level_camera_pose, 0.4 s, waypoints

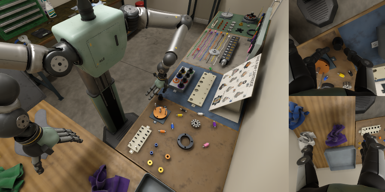R -339 525 169, 0 100 0, 62 0 79, 126, tips 0 -75 145, 23 74 147, 0 74 147, -23 74 147. L 70 841 690, -4 100 -2, 89 5 45, 36, tips 0 28 145, 23 -102 130, 0 -26 146, -23 -102 129. Base. Camera 1789, -5 78 62, 100 6 0
R415631292500600500562500579126t500500500i500500500m500500500r500500500 L517710422496600498589505545036t500500500i500500500m500500500r500500500 B500500500

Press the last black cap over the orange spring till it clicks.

R415631293 L517711422495600498589505545036t500501500i500499499
